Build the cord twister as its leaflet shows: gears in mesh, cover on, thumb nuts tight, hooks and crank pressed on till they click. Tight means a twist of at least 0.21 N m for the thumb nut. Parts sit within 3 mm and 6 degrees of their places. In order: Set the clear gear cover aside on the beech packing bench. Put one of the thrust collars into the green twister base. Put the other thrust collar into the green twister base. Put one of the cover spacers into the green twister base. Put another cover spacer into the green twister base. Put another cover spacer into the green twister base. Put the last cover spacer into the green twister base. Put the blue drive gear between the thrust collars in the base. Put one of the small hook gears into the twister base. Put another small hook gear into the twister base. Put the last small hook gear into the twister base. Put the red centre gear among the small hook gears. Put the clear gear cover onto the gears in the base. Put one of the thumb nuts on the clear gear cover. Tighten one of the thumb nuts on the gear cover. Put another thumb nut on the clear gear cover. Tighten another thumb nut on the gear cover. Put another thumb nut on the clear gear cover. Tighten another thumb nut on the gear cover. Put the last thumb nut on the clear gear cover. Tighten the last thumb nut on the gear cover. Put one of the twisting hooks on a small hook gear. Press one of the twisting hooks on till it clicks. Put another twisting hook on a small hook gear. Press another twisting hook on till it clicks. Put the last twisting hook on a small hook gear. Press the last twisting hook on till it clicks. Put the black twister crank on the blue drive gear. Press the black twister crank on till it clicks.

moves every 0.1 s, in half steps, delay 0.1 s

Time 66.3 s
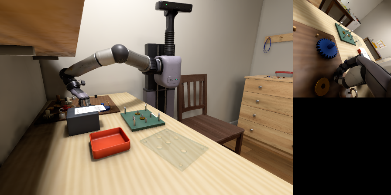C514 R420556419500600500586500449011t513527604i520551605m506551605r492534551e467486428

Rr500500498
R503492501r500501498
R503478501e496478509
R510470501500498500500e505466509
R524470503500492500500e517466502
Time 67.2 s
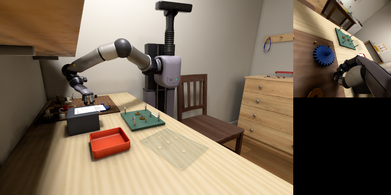C514 R427551419500600500590500456011t513527604i519551605m505551605r492535547e473479427

R641480496500460500500t500510497i500494498e616456483
R645484494502460499500e621462489
R647486493502460499500i499495499
R647488493502462499500
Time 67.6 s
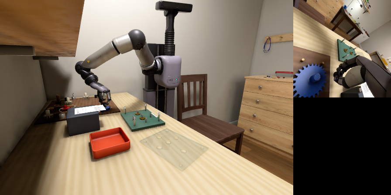C514 R449547418499600500597501476011t512527604i520550605m505551605r492536546e491470424

R647488493502462499500
R647488493502462499500
R647486493499460498500
R645486490499460498500
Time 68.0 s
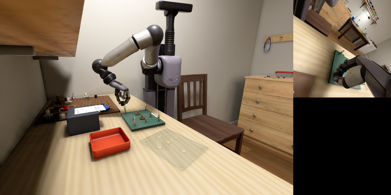C514 R473545416499600500600501498011t512527604i520550605m505551605r492536546e512465426

R639486475499462498500e594476551
R628486451502466499500e561472549
R612484425502472499500e531476536
R597482402500476500500e516496512
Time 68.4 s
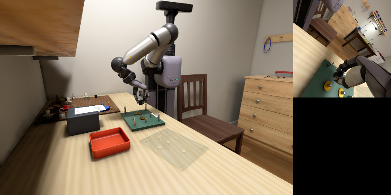C514 R495543412500600500598500519011t512527604i520550605m505551605r492536546e529462434

R581484394499480498500
R570488398499484498500
R552498419499488498500
R530510450
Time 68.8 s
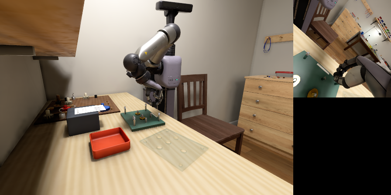C514 R510541396500600501595500532011t512527604i520550605m505551605r492536546e531463434

R513514474
R506512490
R505508497
hold
